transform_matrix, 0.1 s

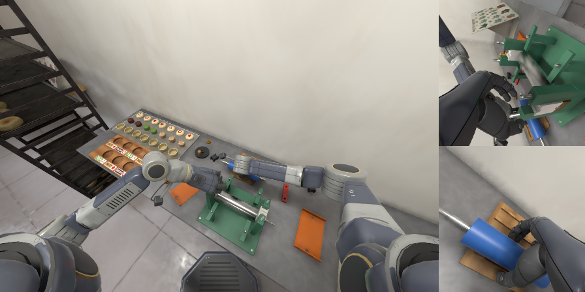R 540 -130 856, 0 0 -100, 88 -48 0, 66, tips 15 6 125, 24 87 126, 6 87 125, -10 40 66, -21 39 60. L 384 22 1019, 53 -31 -79, 50 87 -1, 41, tips 15 -19 124, 24 -75 125, 6 -74 125, -10 -41 66, -22 -39 59. Base. Head 0 48. Camera 113 0 1530, 67 0 -75, 0 -100 0
right matrix: 0.479 0.878 -0.001 0.540 0.878 -0.479 -0.003 -0.130 -0.004 0.001 -1.000 0.856; gripper: 0.066; thumb: 0.015 0.006 0.125; index: 0.024 0.087 0.126; middle: 0.006 0.087 0.125; ring: -0.010 0.040 0.066; little: -0.021 0.039 0.060
left matrix: -0.689 0.495 0.528 0.384 0.389 0.869 -0.307 0.022 -0.611 -0.006 -0.792 1.019; gripper: 0.041; thumb: 0.015 -0.019 0.124; index: 0.024 -0.075 0.125; middle: 0.006 -0.074 0.125; ring: -0.010 -0.041 0.066; little: -0.022 -0.039 0.059
base: 0.000 0.000 0.000
head: 0.002 0.839

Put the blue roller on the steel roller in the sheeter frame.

right gripper: 0.053; thumb: 0.015 0.015 0.125; index: 0.024 0.079 0.126; middle: 0.006 0.077 0.125; little: -0.021 0.039 0.059
left thumb: 0.015 -0.018 0.124; index: 0.024 -0.074 0.125; little: -0.021 -0.039 0.059
